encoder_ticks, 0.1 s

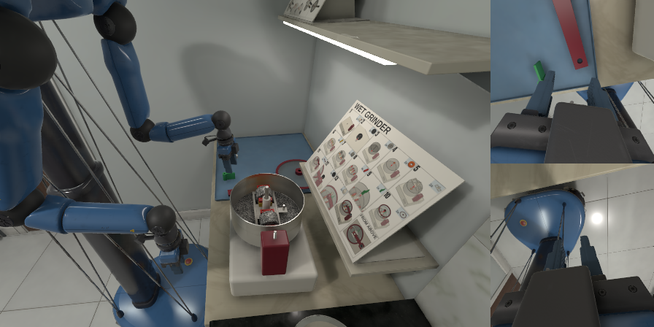R joints 0 -36 116 0 -80 0, 204 -216 75, 0 0 -100, 0 -100 0, 26. L joints -7 -10 113 0 -97 -16, 391 180 156, 10 -1 -99, -38 -92 -3, 51. Torso joints 822. Base. Camera 409 -620 758, 4 80 -59, 100 -8 -4
2051,1643,3363,2048,1135,2046,26,1973,1933,3336,2046,940,1867,51,822,0,0,2048

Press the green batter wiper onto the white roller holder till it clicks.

2050,1642,3363,2047,1135,2047,26,2068,1927,3267,2046,961,1922,51,822,0,0,2048
